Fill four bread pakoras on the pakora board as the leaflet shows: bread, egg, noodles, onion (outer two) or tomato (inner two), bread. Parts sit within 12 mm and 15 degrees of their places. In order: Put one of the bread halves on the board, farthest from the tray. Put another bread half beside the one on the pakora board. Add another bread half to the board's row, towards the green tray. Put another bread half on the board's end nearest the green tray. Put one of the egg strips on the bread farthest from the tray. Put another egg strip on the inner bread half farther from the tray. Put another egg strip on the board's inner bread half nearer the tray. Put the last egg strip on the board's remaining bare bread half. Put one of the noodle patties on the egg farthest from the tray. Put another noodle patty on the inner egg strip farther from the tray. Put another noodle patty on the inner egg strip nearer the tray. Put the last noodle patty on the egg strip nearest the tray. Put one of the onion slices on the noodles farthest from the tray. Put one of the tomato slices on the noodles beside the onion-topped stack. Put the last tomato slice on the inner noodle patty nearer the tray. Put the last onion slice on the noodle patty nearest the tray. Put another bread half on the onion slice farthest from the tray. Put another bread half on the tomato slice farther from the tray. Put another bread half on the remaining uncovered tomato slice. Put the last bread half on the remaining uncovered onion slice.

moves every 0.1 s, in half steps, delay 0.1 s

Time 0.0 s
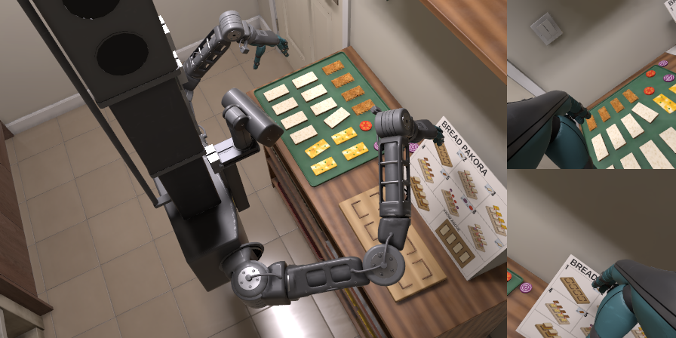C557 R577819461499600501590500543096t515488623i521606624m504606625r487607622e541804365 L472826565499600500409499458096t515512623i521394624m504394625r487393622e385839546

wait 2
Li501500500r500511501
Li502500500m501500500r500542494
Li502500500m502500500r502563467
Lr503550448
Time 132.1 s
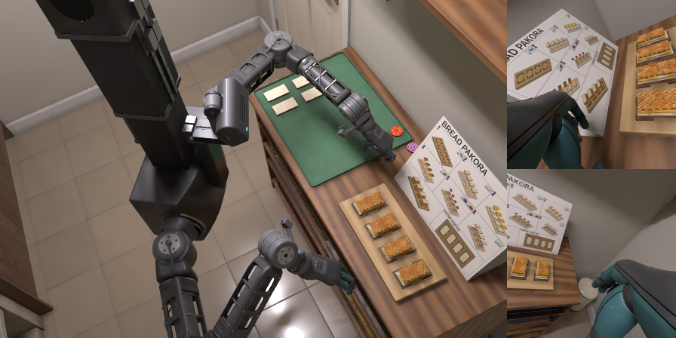C557 R506819364500600501598500481096t515488623i521606624m504606625r487607622e427809307 L557877491498600500412498548035t515488613i515418613m506457574r490460566e478822573

L518520566503460501500
L518526564503460501500
L518534566500460500500
L516544565500462500500
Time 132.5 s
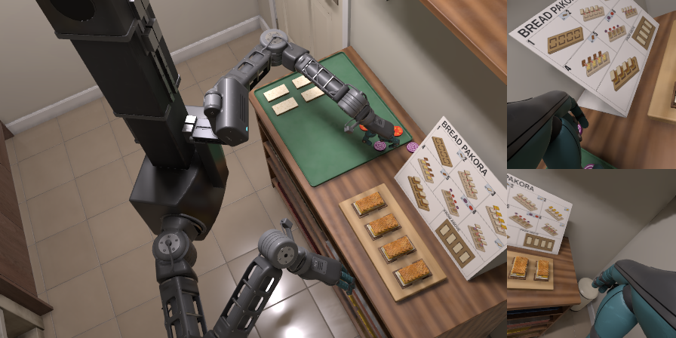C557 R506819364500600501598500481096t515488623i521606624m504606625r487607622e427809307 L561882506498600500402498518037t515489613i515417614m506457574r490460567e474823576

L513556553500470500500
L512562536500480500500
L508554521
L503536507
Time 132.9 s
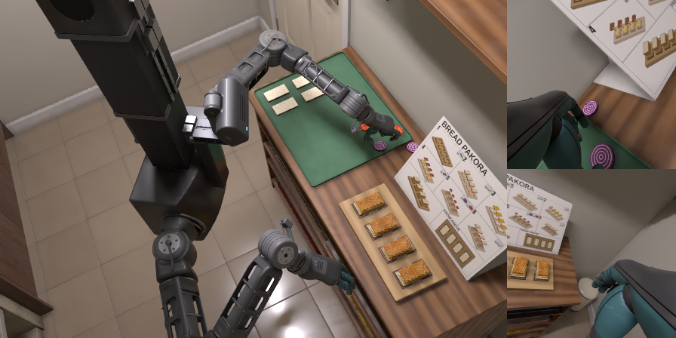C557 R506819364500600501598500481096t515488623i521606624m504606625r487607622e427809307 L564892516498600500400498500037t515489613i515417614m506457574r490460567e473825576

L501518502
hold
hold
hold
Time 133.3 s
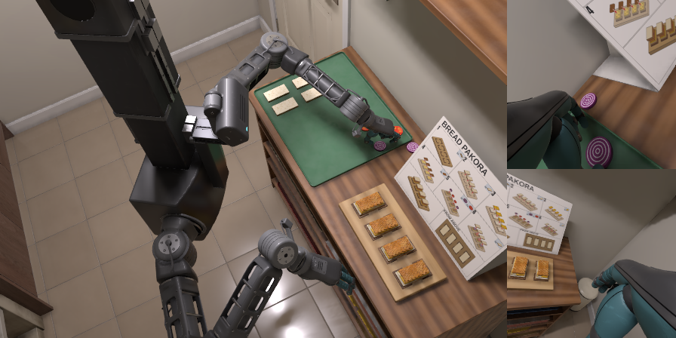C557 R506819364500600500598500481096t515488623i521606624m504606625r487607622e427809307 L564897517498600500400498499037t515489613i515417614m506457574r490460567e473826575

L496514501
L495528504t501495494i501505494
L495532504e502500499
L498526501t501496495i501504495
L502516499502498499500t501496498i500504499
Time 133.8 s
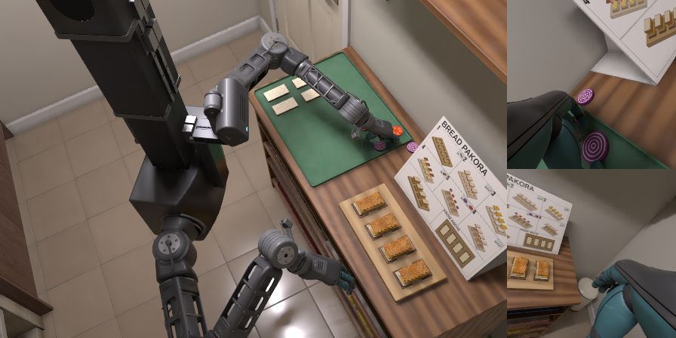C557 R506819364500600500598500481096t515488623i521606624m504606625r487607622e427810307 L563902517498600500400498500030t516484607i516422608m506457574r490460567e474826575

L500512500t500499500i500501500
L498506501500500500500t500497500i500504500m500500498r500500498
Lt500499500i500501500m500500499r500500499
Lt500497499i500503499m500500499r500500498
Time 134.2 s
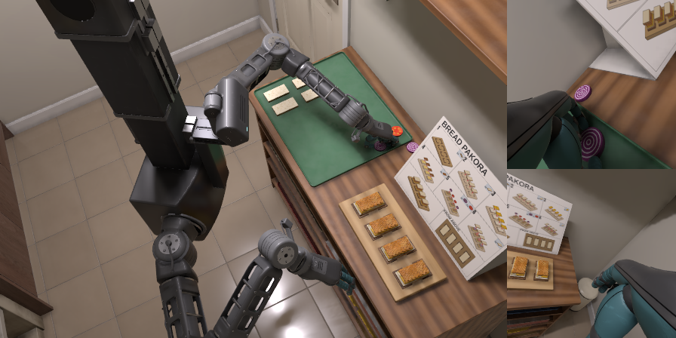C557 R506819364500600500598500481096t515488623i521606624m504606625r487607622e427809307 L563903517498600500400498499026t516482607i516425607m506456574r490460566e474827575

Lt500496499i500503499m500500497r500500497
Li500504499
L500492500m500500497r500500497
L500478500t501497500m500500497r500500497
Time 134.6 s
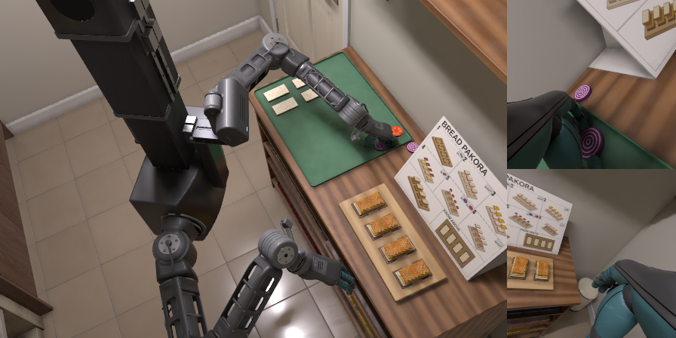C557 R506819364500600500598500481096t515488623i521606624m504606625r487607622e427809307 L563904517498600500400498499024t516480606i516426607m506456570r490460563e474827575

L498460488500502500500m500500497
L492444467500508500500m500500497r500499497
L485440437500516500500
L479446412500524500500t500496499m500499498
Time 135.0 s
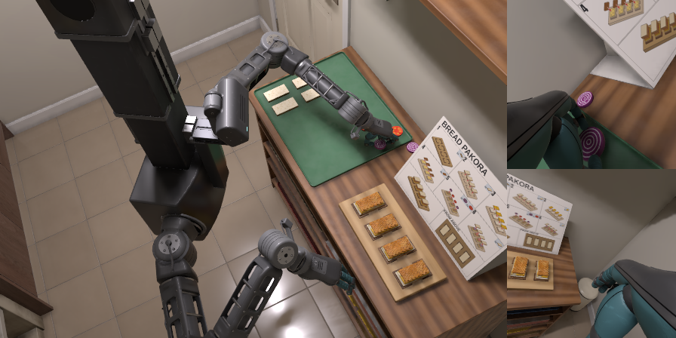C557 R506819364500600501598500481096t515488623i521606624m504606625r487607622e427809307 L562895513498600500400498503024t517480607i516426607m506456567r490459559e474825575

L477458393500530500500m500499498r500499499
L480466384500534500500i501504499
L483474382500534500500e551504459
L488480383501534502500
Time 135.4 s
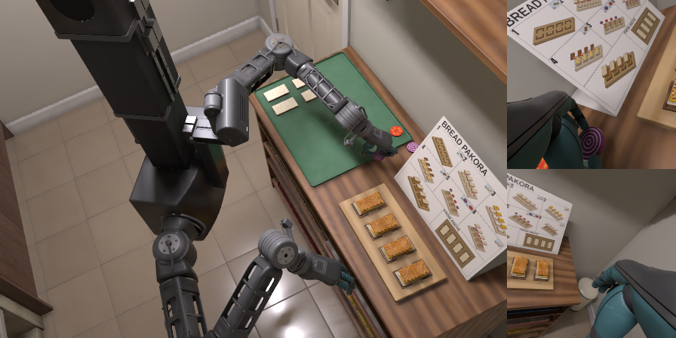C557 R506819364500600500598500481096t515488623i521606624m504606625r487607622e427809307 L558887491498600501403498524024t517480607i517426607m506455565r490458558e482826569

L493484381500534500500
L497488379500534500500
L501490378500534500500
L506492380500534500500e557508423
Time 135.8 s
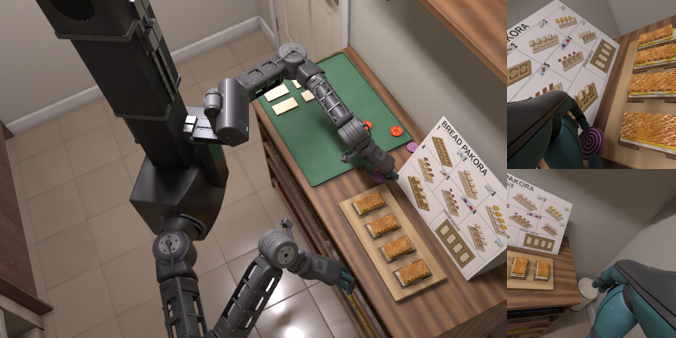C557 R506819364500600500598500481096t515488623i521606624m504606625r487607622e427809307 L557883467498600502411498546024t517480607i517426607m506455565r490458558e494829556

L511494381500534500500m500500501e554502418
L513496382499534498500e550500413
L517498380497532499500
L521500381498532501500
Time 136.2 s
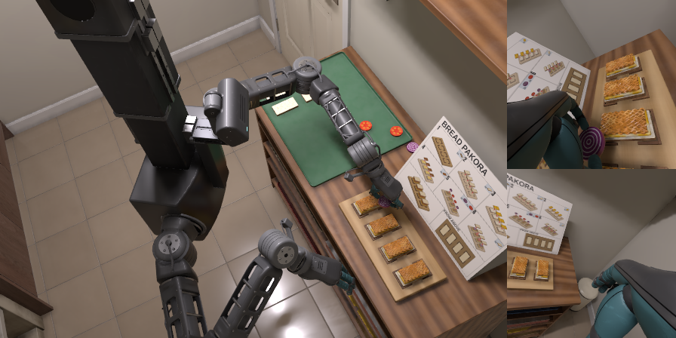C557 R506819364500600500598500481096t515488623i521606624m504606625r487607622e427809307 L559883446498600502423497564024t517480607i517426607m506455565r490458558e502829543

L526502381500532500500
L528506382499532498500
L532508385499530498500
L533510389499528498500
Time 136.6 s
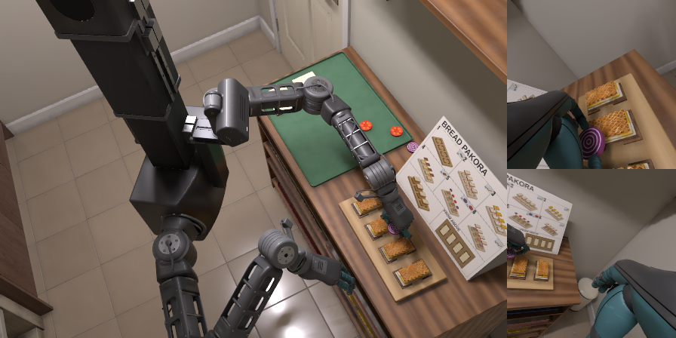C557 R506819364500600500598500481096t515488623i521606624m504606625r487607622e427809307 L563883421498600502439497579024t516480607i517426607m506455566r490458558e509831521

L534512397499526498500
L533516411499524498500
L529520429499518498500
L523524447499510498500e482494406
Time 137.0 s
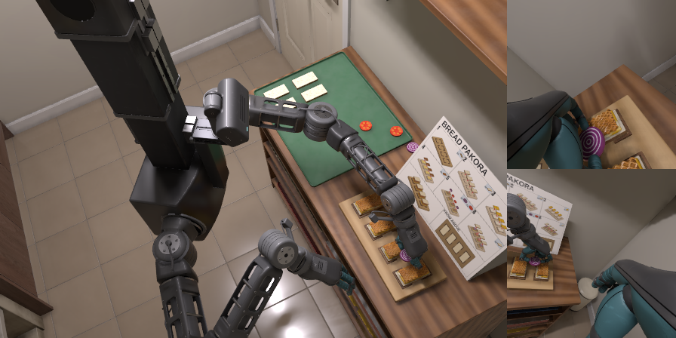C557 R506819364500600500598500481096t515488623i521606624m504606625r487607622e427809307 L571886399499600502457497590024t516480607i517426607m506455566r490458558e508832489

L516526468e486494435
L510522486e491494469
L504516499e499498492
L501508502500500500500
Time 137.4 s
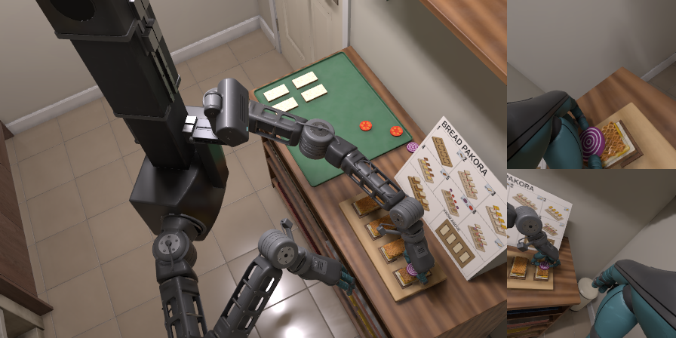C557 R506819364500600500598500481096t515488623i521606624m504606625r487607622e427809307 L573890393499600502460498592024t516480607i517426607m506455566r490458558e506831481

hold
hold
Lt500497499i500503499r500500501
L500498500t500499500i500501500r500500501
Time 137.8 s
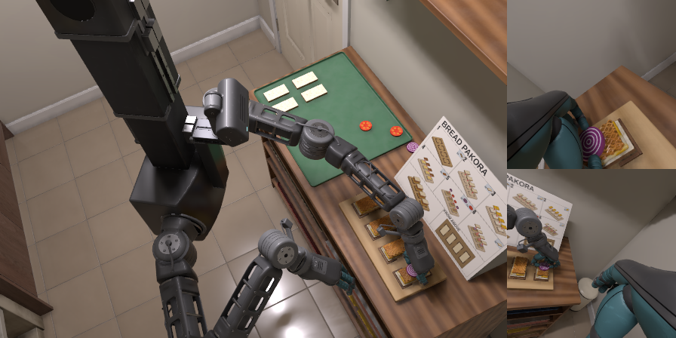C557 R506819364500600500598500481096t515488623i521606624m504606625r487607622e427809307 L573891393499600502460498592024t516480607i517426607m506455566r490458558e506831481

L500496500t500501500i500499500r500500499
L500492500t499503500i500497500r500500499
L500482500t498505502i500495502
L500470504t499508505i499493506m500501504r500501504
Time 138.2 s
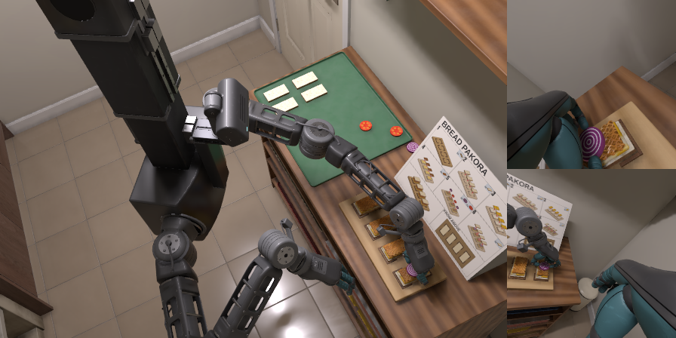C557 R506819364500600500598500481096t515488623i521606624m504606625r487607622e427809307 L573890393499600502460498592029t516483607i517423608m506455566r490458557e507830481

L497464531t500505505i499495505m500500505r500501505
L492464565t500504505i499496505m500500506r500502506
L488472599m500500505r500501505
L485480613e514492634
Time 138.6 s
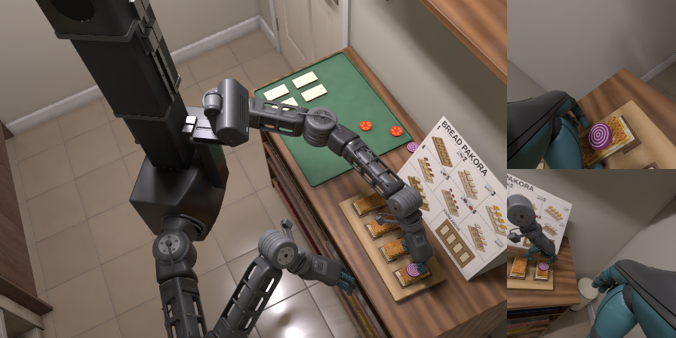C557 R506819364500600501598500481096t515488623i521606624m504606625r487607622e427809307 L572883404500600502460498592038t515489614i515416615m506456572r490460564e511829497

L482488618
L482492618
L483494620
L484496622
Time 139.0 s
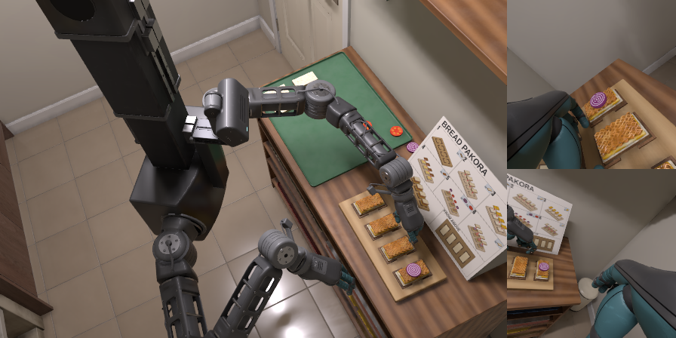C557 R506819364500600501598500481096t515488623i521606624m504606625r487607622e427810307 L569881424500600502460498591038t515490614i515416615m506456574r490460566e511828517

L484498622e469494606
L483500620
L485500619
L483502620
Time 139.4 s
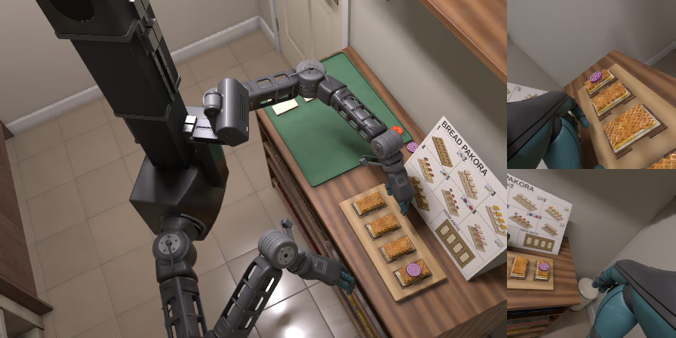C557 R506819364500600501598500481096t515488623i521606624m504606625r487607622e427809307 L566880449500600502460498592038t515490614i515416615m506456574r490460566e504827540

L485504619
L485504619e446488578
L485504619500502500500
L485506619
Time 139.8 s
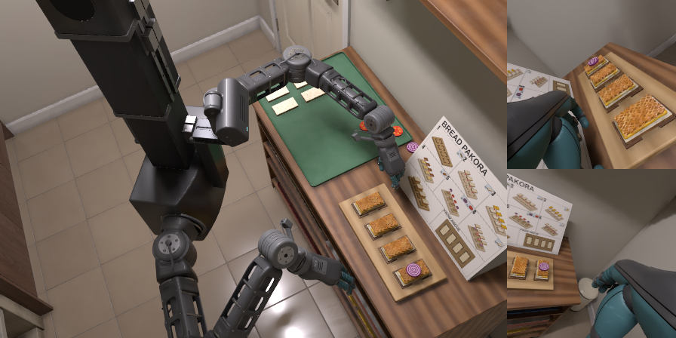C557 R506819364500600501598500481096t515488623i521606624m504606625r487607622e427809307 L562881476500600502460498592038t515490614i515416615m506456574r490460566e491826561

L485510619
L484510617
L485510619
L485514619
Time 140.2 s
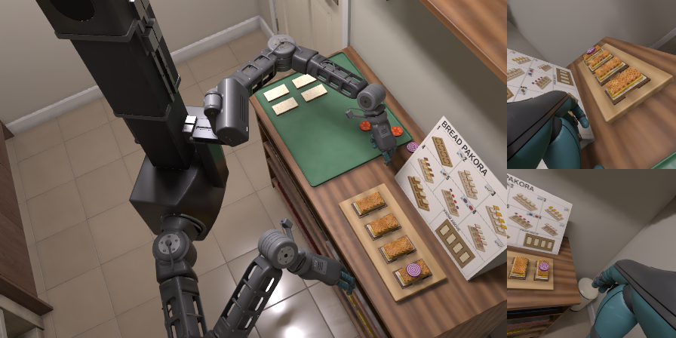C557 R506819364500600501598500481096t515488623i521606624m504606625r487607622e427809307 L559882497500600502461498592038t515490614i515416615m506456574r490460566e481825570

L485518619
L484520617
L485524614
L487530612
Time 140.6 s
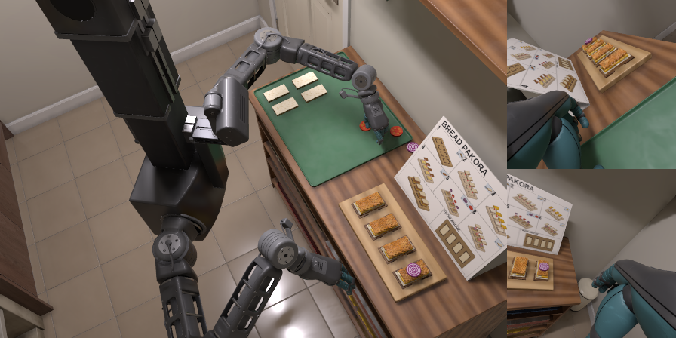C557 R506819364500600501598500481096t515488623i521606624m504606625r487607622e427809307 L556886524500600502461498592038t515490614i515416615m506456574r490460566e467822579

L487538595
L490542574
L495540543
L499530520
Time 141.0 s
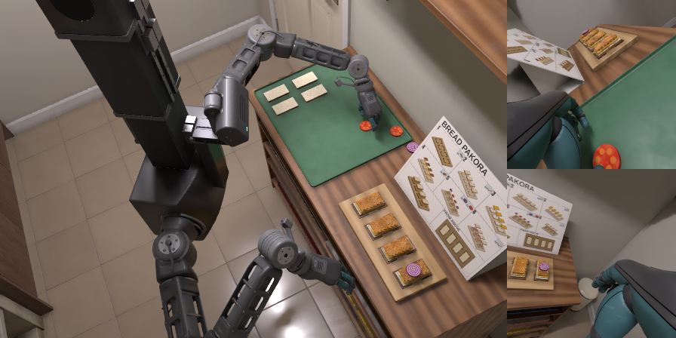C557 R506819364500600501598500481096t515488623i521606624m504606625r487607622e427809307 L554893539500600502461498592038t515490614i515416615m506456574r490460566e464821581

L500518504
hold
hold
hold
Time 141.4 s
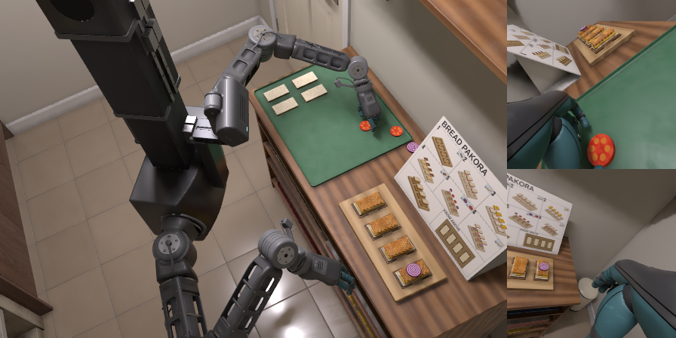C557 R506819364500600500598500481096t515488623i521606624m504606625r487607622e427809307 L553896541500600502461498592038t515490614i515416615m506456574r490460566e464822581

L499514498
L499526498t500497496i500505493
L497532499t501495493
L500524500t501495494i501504494
L500518500t501496496i501504498
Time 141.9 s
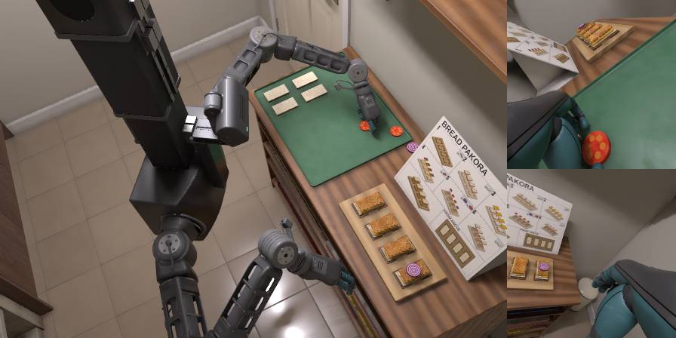C557 R506819364500600500598500481096t515488623i521606624m504606625r487607622e427809307 L553901541499600502461498592032t516486609i516421609m506456574r490460566e465824581

L500512500t501495498i501504499e506500498
L500508500t500497499e504498499
Lt500498500i500502500e502498499
hold
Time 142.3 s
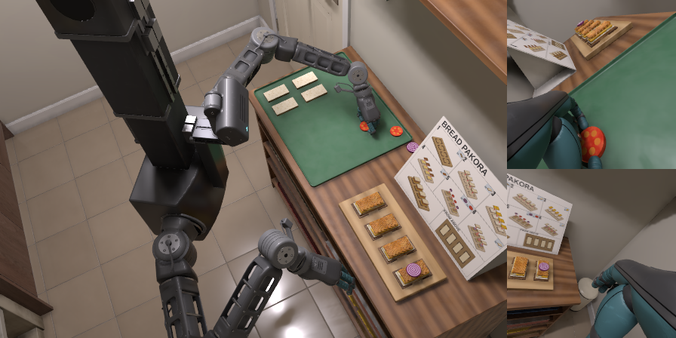C557 R506819364500600500598500481096t515488623i521606624m504606625r487607622e427809307 L553903541500600502461498592026t516482606i517425608m506456574r490460566e465824580

Lt500497500i500504499m500500497r500500497
hold
L500494500t500496499m500500497r500500497
L500482500i500504499m500500497r500500497
L501464491m500500497
